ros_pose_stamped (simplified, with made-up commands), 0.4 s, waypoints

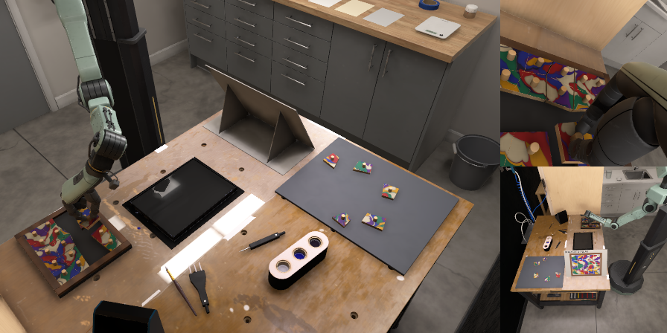R 636 295 74, 0 1 -100, 56 -83 -1, 0, tips 19 43 148, 21 71 150, 8 53 86, -13 49 77. Base. Camera 1253 978 1027, -69 -20 -69, -27 96 0
pose: {position: {x: 0.6359, y: 0.2953, z: 0.0740}, orientation: {x: -0.956, y: -0.294, z: 0.001, w: 0.003}}
gripper: {position: 0.0002}
thumb: {thumb_x: 0.0195, thumb_y: 0.0425, thumb_z: 0.1485}
index: {index_x: 0.0213, index_y: 0.0707, index_z: 0.1504}
middle: {middle_x: 0.0084, middle_y: 0.0529, middle_z: 0.0858}
ring: {ring_x: -0.0131, ring_y: 0.0488, ring_z: 0.0768}
base: {forward: 0.0000, left: 0.0000, turn_left: 0.000}

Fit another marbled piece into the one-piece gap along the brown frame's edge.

pose: {position: {x: 0.6359, y: 0.2940, z: 0.0559}, orientation: {x: -0.956, y: -0.292, z: 0.000, w: -0.001}}
gripper: {position: 0.0000}
thumb: {thumb_x: 0.0201, thumb_y: 0.0441, thumb_z: 0.1487}
index: {index_x: 0.0215, index_y: 0.0688, index_z: 0.1499}
middle: {middle_x: 0.0083, middle_y: 0.0528, middle_z: 0.0865}
ring: {ring_x: -0.0132, ring_y: 0.0488, ring_z: 0.0768}
